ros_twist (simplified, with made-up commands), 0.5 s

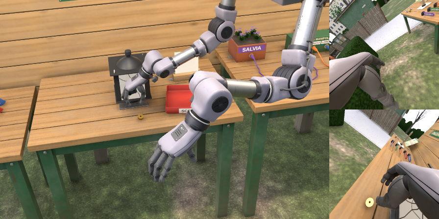R 508 -272 104, 1 0 -100, 97 -24 1, 39, tips 15 19 124, 23 73 125, 5 74 125, -12 41 59, -27 39 54. L 592 425 346, 0 0 -100, -100 0 0, 96, tips 15 12 123, 26 -105 124, 5 -106 125, -16 -106 122, -40 -102 103. Base. Camera 846 1102 1026, -27 -78 -57, -93 36 -4

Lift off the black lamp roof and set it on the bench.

right_twist: {linear: {x: 0.041, y: -0.067, z: 0.211}, angular: {x: 0.01, y: 0.00, z: -0.17}}
right_gripper: {position: 0.050}
right_thumb: {thumb_x: 0.000, thumb_y: -0.003, thumb_z: 0.001}
right_index: {index_x: 0.000, index_y: 0.004, index_z: 0.000}
right_middle: {middle_x: 0.000, middle_y: 0.003, middle_z: 0.001}
right_ring: {ring_x: 0.000, ring_y: -0.003, ring_z: 0.009}
right_little: {little_x: 0.000, little_y: -0.001, little_z: 0.007}
left_twist: {linear: {x: 0.000, y: 0.000, z: 0.000}, angular: {x: 0.00, y: 0.00, z: 0.00}}
left_gripper: {position: 0.096}
left_thumb: {thumb_x: 0.000, thumb_y: 0.000, thumb_z: 0.000}
left_index: {index_x: 0.000, index_y: 0.000, index_z: 0.000}
left_middle: {middle_x: 0.000, middle_y: 0.000, middle_z: 0.000}
left_ring: {ring_x: 0.000, ring_y: 0.000, ring_z: 0.000}
left_little: {little_x: 0.000, little_y: 0.000, little_z: 0.000}
cmd_vel: {linear: {x: 0.000, y: 0.000}, angular: {z: 0.000}}
